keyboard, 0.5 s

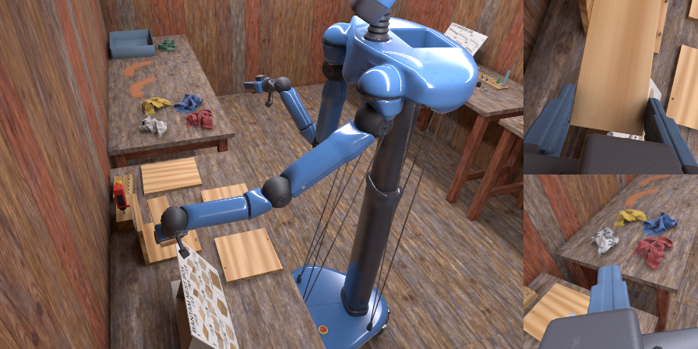R -60 778 1773, -74 27 61, 64 0 77, 0. L -296 953 929, -26 82 51, 91 3 41, 70. Base. Camera 1300, 1 60 80, 100 -2 0

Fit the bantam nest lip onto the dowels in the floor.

L> x10 B -16 -44 0.0
